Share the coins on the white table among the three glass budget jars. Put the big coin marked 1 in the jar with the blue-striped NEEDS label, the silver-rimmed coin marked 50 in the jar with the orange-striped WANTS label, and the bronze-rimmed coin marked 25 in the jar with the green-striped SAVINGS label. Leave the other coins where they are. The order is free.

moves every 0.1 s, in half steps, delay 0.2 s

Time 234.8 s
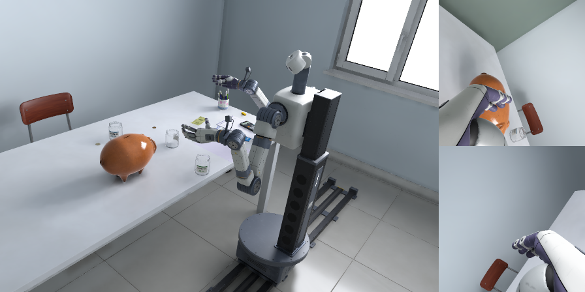C529 R515685794402499481481510598096t515488623i521606624m504606625r487607622l472604602e619743802 L491687635453497588587481546096t515512623i521394624m504394625r487393622l472396602e563760627

hold
Rm500498500
Ri498500500m500481499r500489501l500498501
Ri496500500m500456485r500458494l502476507
Ri495500500m502445462r502437467l506446496
Rm502458456r503449447l507439468
Ri498500500m502482469r502476456l505461455
Rr501496479l501489465
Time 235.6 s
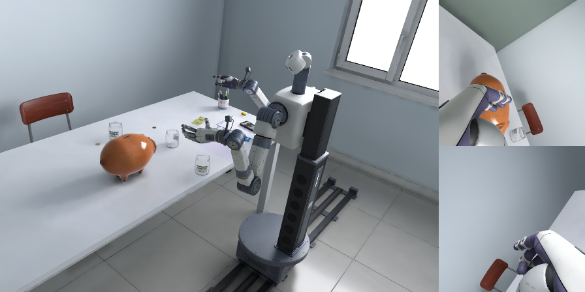C529 R515686794402499481481510598074t515488623i516605624m505548591r489543591l477550598e619743802 L491687635453497588587481546096t515512623i521394624m504394625r487393622l472396602e563760627

Rm500499494l500501483
Rm500500495r500500498
Rr500501496l501500497 B500501503
B500502510
Rr500500498 B500504521
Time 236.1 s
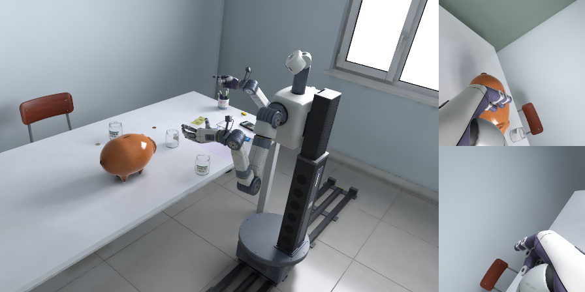C529 R514686793402499481481511598072t515488623i516605624m506544575r490540569l479539560e618743802 L491687634452497588587481546096t515512623i521394624m504394625r487393622l472396602e563760627

Rr500500499 B500506532
B500508542
B501509551
B501511558
B501513565
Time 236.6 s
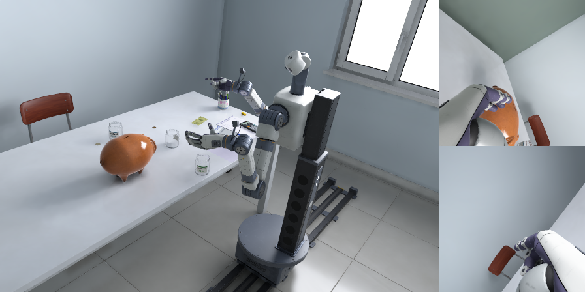C529 R502686778405499470470510595072t515488623i516605624m506544574r490540566l479539560e607743798 L497687617443497582581481556096t515512623i521394624m504394625r487393622l472396602e568760619

B503514571
B504514574
B504515578
B505515580
B506514578
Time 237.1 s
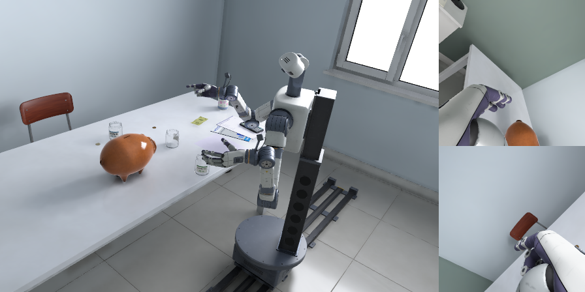C529 R478686732417499444444511582072t515488623i516605624m506544574r490540566l479539560e570743780 L519687577422497562561481577096t515512623i521394624m504394625r487393622l472396602e588760598

B507513577
B507512573
B507512569
B508510564
B507508557
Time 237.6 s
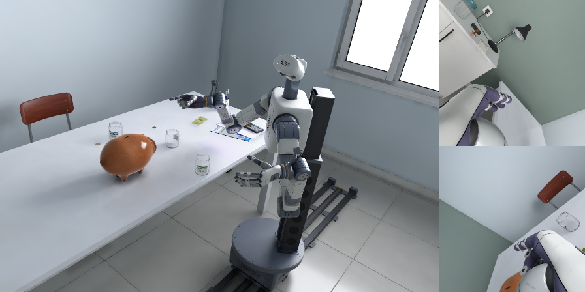C529 R466686683437499423423511563072t515488623i516605624m506544574r490540566l479539560e541743756 L549687545407497538537481591096t515512623i521394624m504394625r487393622l472396602e610760585

B506507548
B505505539
B504504529
B503502519
B501501509
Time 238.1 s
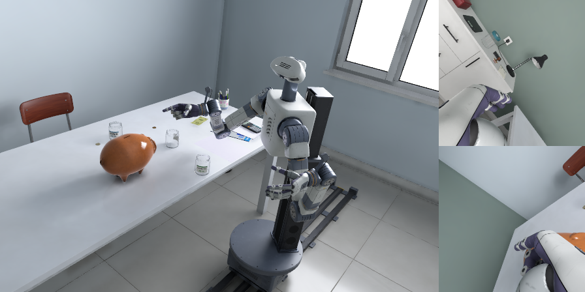C529 R465686653451499413413510549072t515488623i516605624m506544574r490540566l479539560e526743738 L570687532402497521521481596096t515512623i521394624m504394625r487393622l472396602e623760582

hold
hold
hold
hold
hold
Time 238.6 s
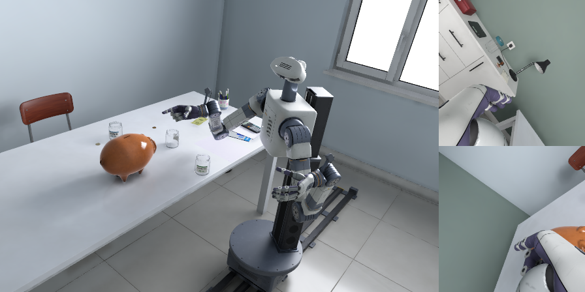C529 R465685651452499412413510547072t515488623i516605624m506544574r490540566l479539560e525743736 L572687531402497519520481596096t515512623i521394624m504394625r487393622l472396602e624760582

hold
R499506513504500498500t500503501i500497501
R494514529509500494500t500512501i500489501
R488524547515502490500i500489501
R485530559519502488500t500511500i500487496e498482562
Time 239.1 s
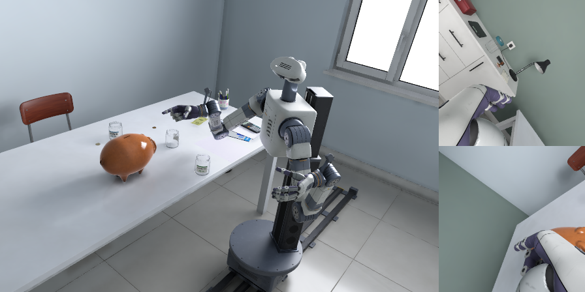C529 R464687653452503412413511548066t515492624i516601625m506544574r490540566l479539560e525743739 L572687531402497519520481596096t515512623i521394624m504394625r487393622l472396602e624760582

R483536574525502485500t500509496i499487489
R479540585530502481500t500511490i500486483
R476544590531502479500t501512483i501489486
R476546590530502481500t501509486i501497493e511464582
R477546589529502483500t500506492i501497499e515464579
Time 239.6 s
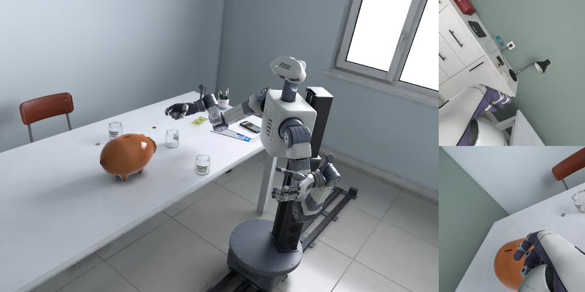C529 R459698674453530417416512552034t516512615i516578609m506544574r490540566l479539560e525737758 L572687531402497520520481596096t515512623i521394624m504394625r487393622l472396602e624760582

R474546589529502483500i500497500e518464571
R473546591527502482500t500503499i500499500
R474544589526502483500t500504499i500496499m500500499r500500499l500500499
R472546588526502483500t500502499i500499500m501500500r500500499
R472546588525502485500t500502499i500497499
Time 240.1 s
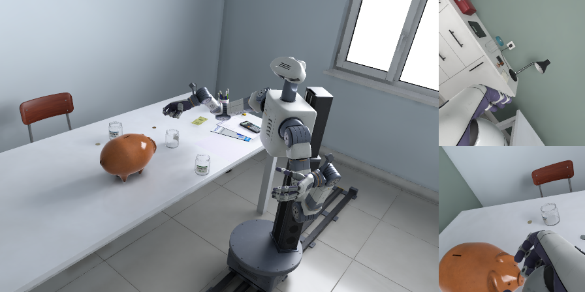C529 R453710696458555428418511556026t516518607i516575608m506544574r490540566l479539560e529730773 L572687531402497520520481596096t515512623i521394624m504394625r487393622l472396602e624760582

R471548590524502484500t501500500i500501500r500500501
R472548588524502484500m499500500r500500501l500500501e518470539
R472546588523502486500m499500500
R472546588522502487500
R471548587523502486500
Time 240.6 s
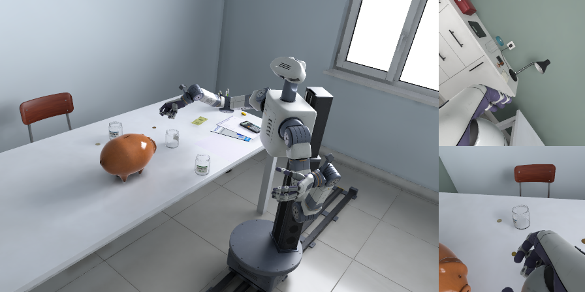C529 R446725722467576444421510560024t517520606i517574607m506544574r490540566l479539560e536721787 L572687531402497519520481596096t515512623i521394624m504394625r487393622l472396602e624760582

R471550587523502486500t499500500
R471550587522502487500
R472548586521502489500
R471550587522502487500
R471550587522502487500
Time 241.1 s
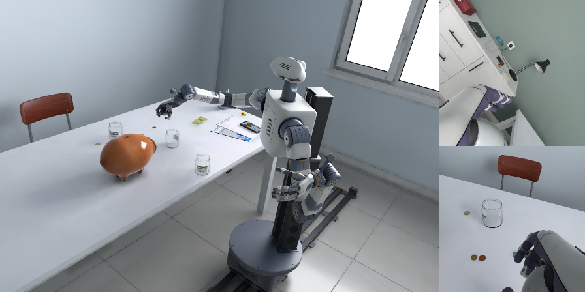C529 R438738747477589461422507563024t516520606i517574607m506544574r490540567l479539560e538718791 L572687531402497519520481596096t515512623i521394624m504394625r487393622l472396602e624760582

R472552586521502489500e492492498
R472554586519502488500e491494495
R472552586519502488500e484498488
R470554585521502489500e480500483
R471554583521502489500
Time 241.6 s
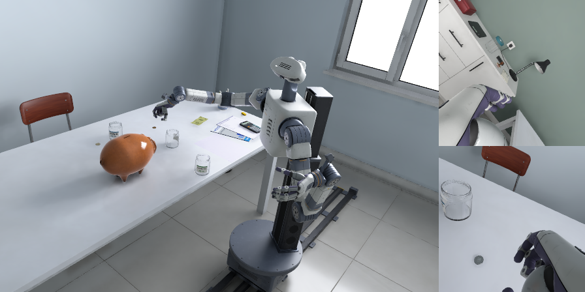C529 R432751768487596476424505565024t516520606i517574607m506544574r490540567l479539560e537716790 L572687531402497519520481596096t515512623i521394624m504394625r487393622l472396602e624760582

R472556581520502491500
R475552572518502490500
R478548564517502491500
R482542550514502492500
R484538537512502496500
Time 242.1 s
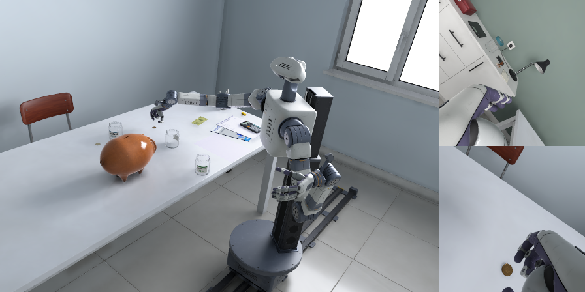C529 R425766790497600493425502566024t516520606i517574607m506544574r490540567l479539560e530717784 L572687531402497519520481596096t515512623i521394624m504394625r487393622l472396602e624760582

R488530523508500498500
R494524513
R499514506
hold
hold
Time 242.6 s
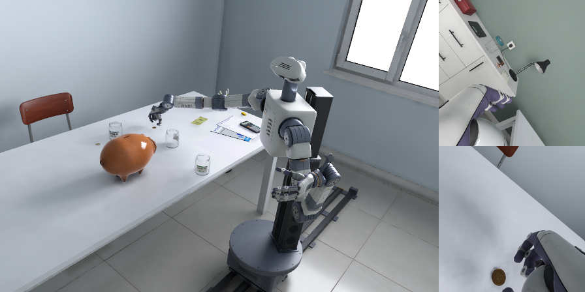C529 R422774798500600500425500566024t516520606i517574607m506544574r490540567l479539560e524717777 L572687531402497519520481596096t515512623i521394624m504394625r487393622l472396602e624760582

hold
R500502500
R499506497
R499510495
R497510493
R498510496
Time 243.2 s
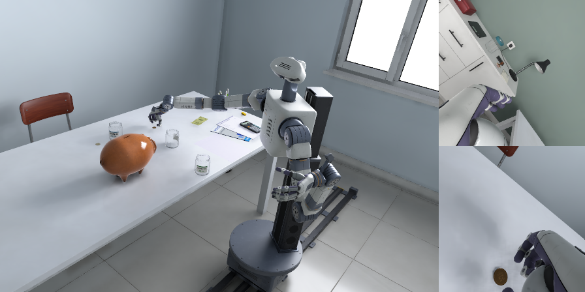C529 R422776798500600500425500567024t516520606i517574607m506544574r490540567l479539560e523718776 L572687531402497519520481596096t515512623i521394624m504394625r487393622l472396602e624760582

R498510496
R498512496
R499512497
R500512500
R500512500
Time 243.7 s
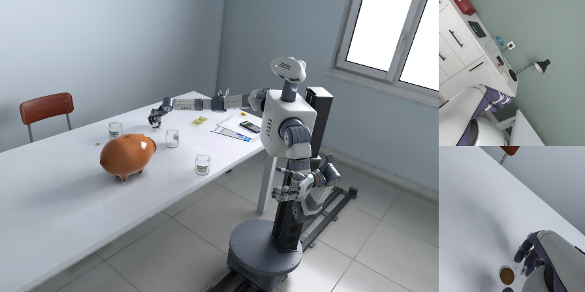C529 R422779797500600500425500566024t516520606i517574607m506544574r490540567l479539560e522719774 L572687531402497519520481596096t515512623i521394624m504394625r487393622l472396602e624760582

R500512500
R500512500
R500500500
hold
Ri500500501
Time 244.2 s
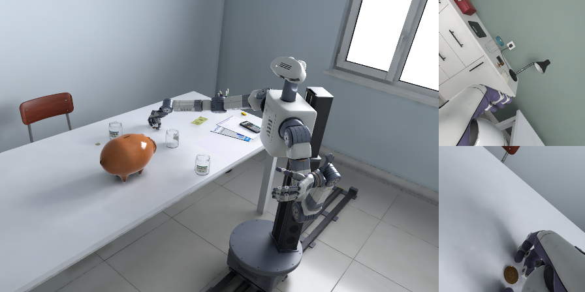C529 R422780797500600500425500566024t516520606i517574607m506544574r490540567l479539560e522719773 L572687531402497519520481596096t515512623i521394624m504394625r487393622l472396602e624760582

hold
hold
hold
Rt501503500i500498500
Rt501505500i500495500
hold
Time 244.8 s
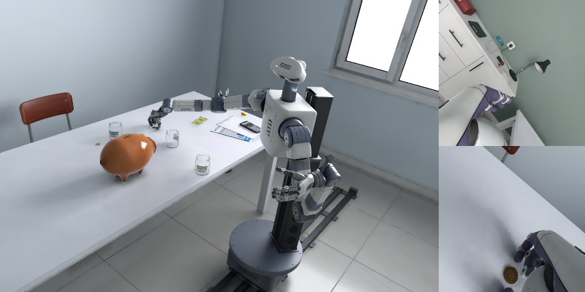C529 R421780797500600500425500567024t516520606i517574608m506544574r490540567l479539560e522719773 L572687531402497519520481596096t515512623i521394624m504394625r487393622l472396602e624760582

Ri501495500
Rt500502500i500495500
Ri500495500
Rt500502500i500495500
Rt501503500i501495500
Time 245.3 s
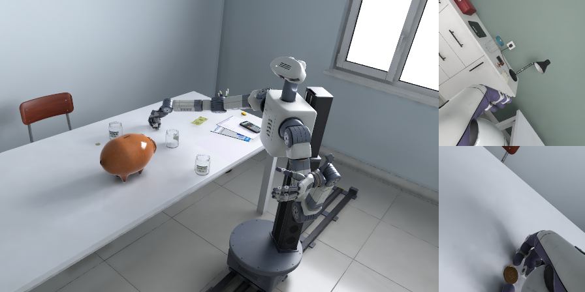C529 R422780797500600500425500567015t517526606i517567607m506544574r490540567l479539560e522719773 L572687531402497519520481596096t515512623i521394624m504394625r487393622l472396602e624760582

Rt501504500i501495500
Rt500504500i500495500
Rt500501499i500498499r500500499l500500499
Rt500503498i501496498m500500497r500500497l500500497
Rt500505497i501495497l501500497
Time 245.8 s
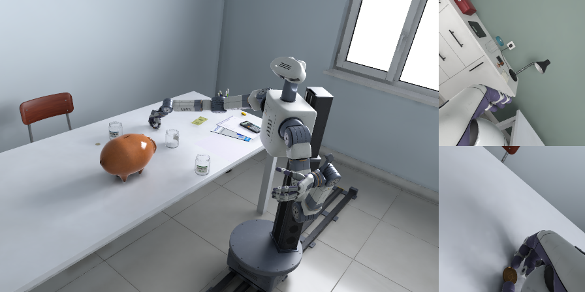C529 R421780797500600500425500566011t517528607i518563609m506544574r490540566l479539560e522719773 L572687531402497519520481596096t515512623i521394624m504394625r487393622l472396602e624760582

Rm500500497r500500497
Rm500500497r500500497l501501497
Rm500500497r500500497
Rm500500497r500500497
R500500500m500500497r500500497l500500498
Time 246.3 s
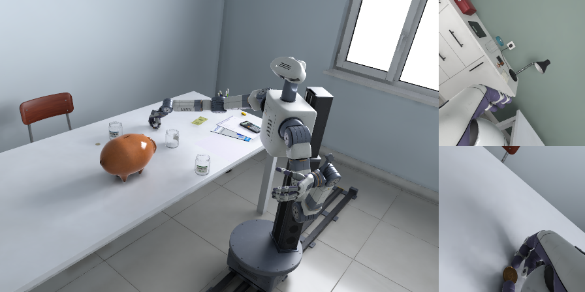C529 R422780797500600500425500566010t518529607i518563608m506544569r490540562l479540555e522719773 L572687531402497519520481596096t515512623i521394624m504394625r487393622l472396602e624760582

R500490500
R500476500t500503498m500500497r500501497l500500498
R500460496502500504500
R499450486508496510500m500501497l500501498
R498448476515492518500
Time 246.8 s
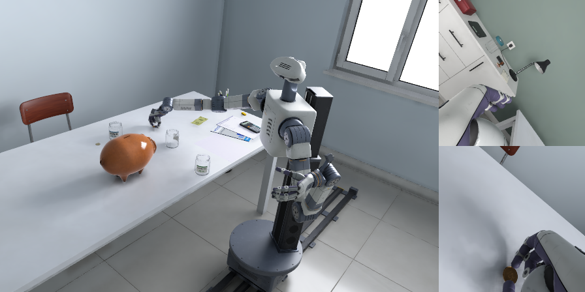C529 R422776796499600501425499567010t518529607i518563608m506544565r490540558l479540552e523718776 L572687531402497519520481596096t515512623i521394624m504394625r487393622l472396602e624760582

R500452465519492523500r499501499
R501456456521490527500
R502456450522488530500
R503458445522488530500t499503498r500502499l500501500
R506458440520488529500
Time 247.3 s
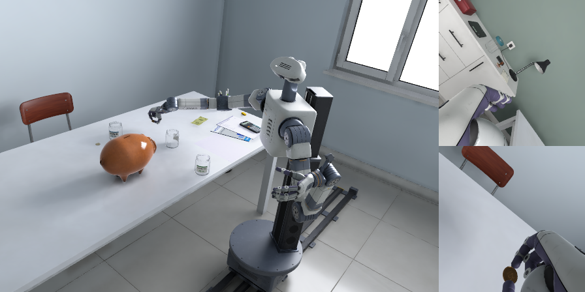C529 R421762787477596517423471557011t518529607i518563608m506545563r490541557l478541551e532720784 L572687531402497519520481596096t515512623i521394624m504394625r487393622l472396602e624760582

R509460435519486530500
R511460432519486530500e517508510
R512462426517486529500e511508504
R516462419516484531500
R522464413515482530500
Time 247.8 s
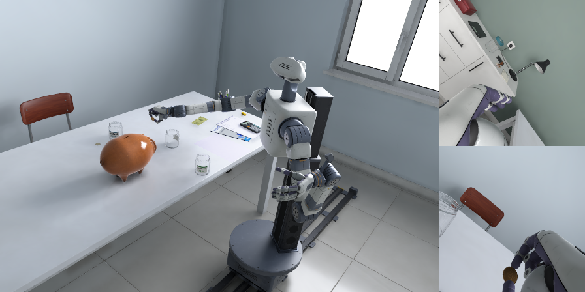C529 R422752772452583528429444542011t518529607i518563608m506545563r490543556l478542551e537722787 L572687531402497519520481596096t515512623i521394624m504394625r487393622l472396602e624760582

R528464407514480527500
R535466407511480525500
R541470405508480521500e508512495
R545474406507480516500e505508496
R549480408504480512500e503510495
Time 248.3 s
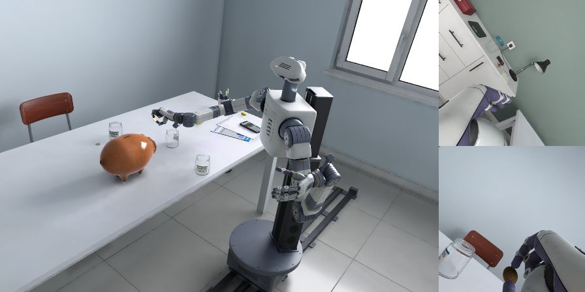C529 R430740745426563526441422521011t518529607i518563608m506545563r490543556l478542551e540727786 L572687531402497519520481596096t515512623i521394624m504394625r487393622l472396602e624760582

R552486410501478505500
R558486411499478502500
R562490416498480496500
R566496418499480490500e499508495
R568500422499480486500e495504492
